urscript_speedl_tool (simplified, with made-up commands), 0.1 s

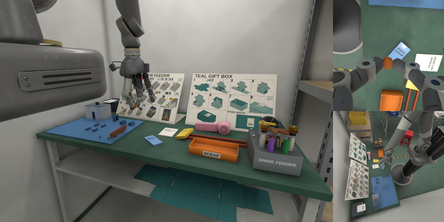R -127 154 670, 0 100 0, 35 0 94, 13, tips 0 -21 176, 30 95 176, 0 16 178, -30 98 175. Base. Camera 1130, 0 27 96, 100 1 0

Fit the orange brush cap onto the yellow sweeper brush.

speedl(in_tool([-0.239, 0.032, -0.008, 0.00, 0.00, 0.00]), a=5)
rq_move(255)
set_thumb([0.000, 0.000, 0.000])
set_index([0.000, 0.000, 0.000])
set_middle([0.000, 0.000, 0.000])
set_ring([0.000, 0.000, 0.000])
set_base([0.000, 0.000, 0.00])
